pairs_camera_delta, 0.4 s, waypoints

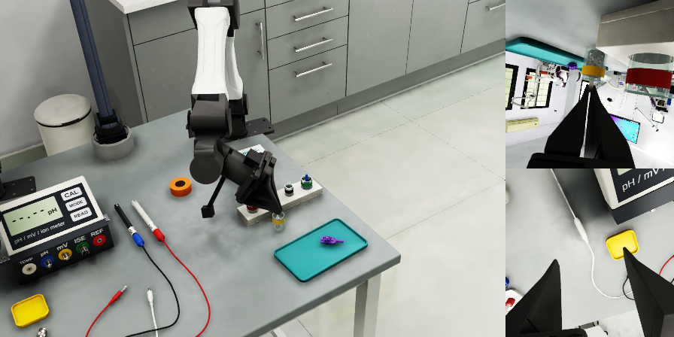R -493 143 1074, 9 81 58, 95 -24 18, 75. L 47 83 1227, 86 50 12, 25 -60 76, 4. Camera 854, -6 -80 -60

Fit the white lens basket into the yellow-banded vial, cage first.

R: position x=+0 y=+0 z=+0 | L: position x=+0 y=+2 z=+1 rotation rx=+0.1 ry=+0.0 rz=+0.0 grip=+15
